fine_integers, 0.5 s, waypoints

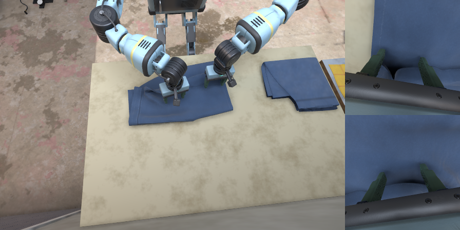R 605 -73 38, 0 1 -100, 24 -97 -1, 70. L 547 123 36, 1 0 -100, 8 -100 0, 69. Base. Camera 950 -113 739, -35 3 -94, 9 100 0
60509,-7266,3824,-31077,-3791,-5,6981,54705,12259,3576,31364,1261,97,6905,0,0,0

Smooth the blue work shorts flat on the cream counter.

58430,-7715,2585,-31078,-3784,-9,6981,52588,12258,2395,31366,1261,103,6905,5,-14,-1
